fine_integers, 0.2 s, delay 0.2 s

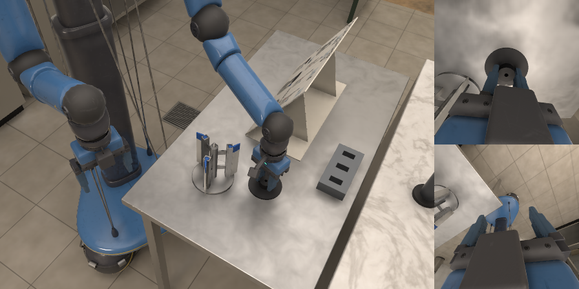R 426 -175 202, 0 0 -100, 0 -100 0, 94. L 556 218 23, 0 0 -100, 99 13 0, 34. Base. Camera 987 -283 934, -52 39 -76, 57 82 3
42641,-17534,20150,31415,1,-5,9400,55631,21796,2324,20693,23620,0,3423,0,0,0

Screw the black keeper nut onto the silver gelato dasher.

42655,-17545,20140,31416,1,-3,9400,55599,21769,4463,20688,23618,5,2430,2,-5,-2
